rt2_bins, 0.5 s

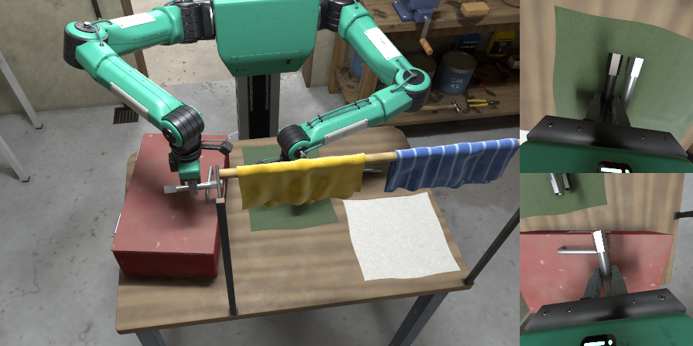R 660 -264 197, 1 -1 -100, 100 1 1, 20. L 588 3 33, 1 0 -100, -100 0 -1, 22. Base. Camera 1380 -193 1091, -63 9 -77, 14 99 0

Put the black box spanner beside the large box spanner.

0 128 128 128 128 128 128 221 128 128 119 128 128 130 219 128 128 128
